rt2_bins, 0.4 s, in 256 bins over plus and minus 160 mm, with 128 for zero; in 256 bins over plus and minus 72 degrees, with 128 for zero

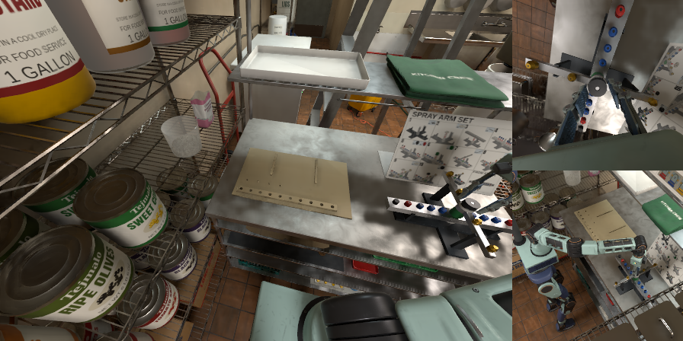R 488 -458 154, 0 0 -100, 84 55 0, 47. Base. Camera -4 154 678, 65 16 -75, 24 -97 0

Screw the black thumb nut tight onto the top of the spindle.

0 128 128 128 128 128 135 241 128 128 128
